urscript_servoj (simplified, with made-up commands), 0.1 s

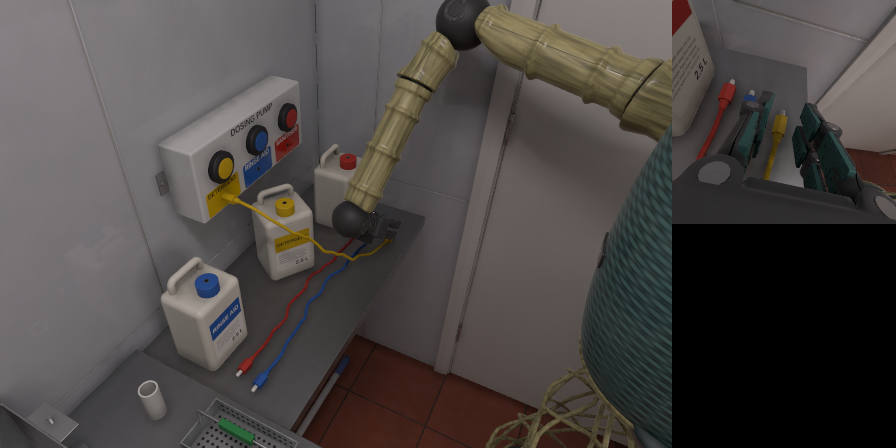R joints 101 20 34 101 -95 -89 -6, 660 -292 67, -8 -78 -62, -99 11 -1, 34. Torso joints 715. Camera 292 674 898, 37 -69 -63, -88 -48 0
servoj([1.7681, 0.3547, 0.5961, 1.7632, -1.6631, -1.5517, -0.1017])
rq_move(178)
set_torso([0.715])

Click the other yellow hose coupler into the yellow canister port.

servoj([1.7215, 0.3523, 0.5869, 1.7284, -1.6773, -1.5320, -0.0994])
set_torso([0.719])
